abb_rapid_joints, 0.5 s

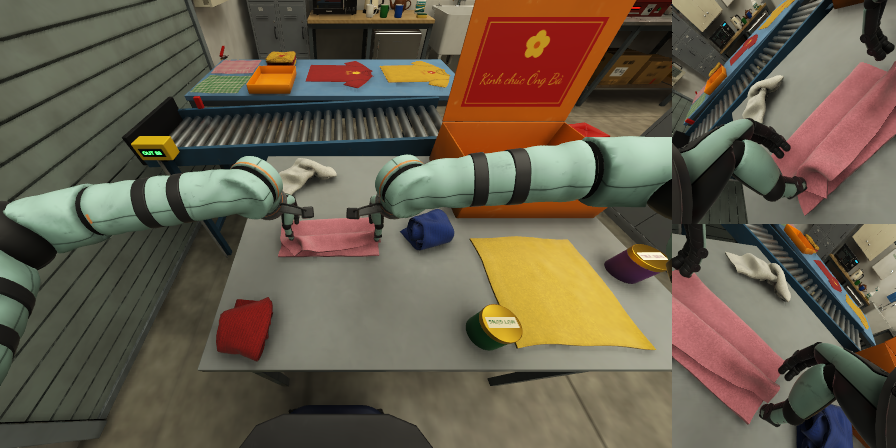R joints 106 55 -92 112 87 -82 112, 539 -90 67, -13 0 -99, 99 0 -13, 44, tips 13 11 104, 18 68 105, 4 68 105. L joints 85 55 -67 114 85 -96 109, 538 101 67, -13 -6 -99, -99 0 13, 38, tips 13 -14 104, 18 -65 105, 4 -65 105. Torso joints 150. Base. Head 0 36. Camera 213 1 474, 64 0 -77, 0 -100 0
T_ROB_R: MoveAbsJ [105.9,54.5,-91.6,111.8,87.1,-81.9,112.2], vmax, fine, tool0;
T_ROB_R: g_MoveTo 44.2;
T_ROB_R: Set_thumb [12.5,11.0,104.4];
T_ROB_R: Set_index [17.9,67.8,105.2];
T_ROB_R: Set_middle [3.5,68.0,105.3];
T_ROB_L: MoveAbsJ [85.5,55.4,-67.3,113.7,85.2,-95.6,109.1], vmax, fine, tool0;
T_ROB_L: g_MoveTo 38.0;
T_ROB_L: Set_thumb [12.9,-14.4,104.0];
T_ROB_L: Set_index [18.1,-65.2,105.2];
T_ROB_L: Set_middle [3.6,-65.0,105.2];
Set_torso [149.8];
Set_base [0.0,0.0,0.0];
Set_head [0.1,35.6];

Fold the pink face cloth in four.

T_ROB_R: MoveAbsJ [106.4,54.4,-91.5,111.4,88.2,-82.3,111.8], vmax, fine, tool0;
T_ROB_R: g_MoveTo 37.3;
T_ROB_R: Set_thumb [12.5,16.0,104.4];
T_ROB_R: Set_index [17.9,62.8,105.2];
T_ROB_R: Set_middle [3.5,63.0,105.4];
T_ROB_L: MoveAbsJ [85.4,55.7,-66.7,113.5,85.8,-94.8,106.9], vmax, fine, tool0;
T_ROB_L: g_MoveTo 36.0;
T_ROB_L: Set_thumb [12.8,-17.3,103.9];
T_ROB_L: Set_index [18.1,-62.6,105.1];
T_ROB_L: Set_middle [3.6,-62.3,105.1];
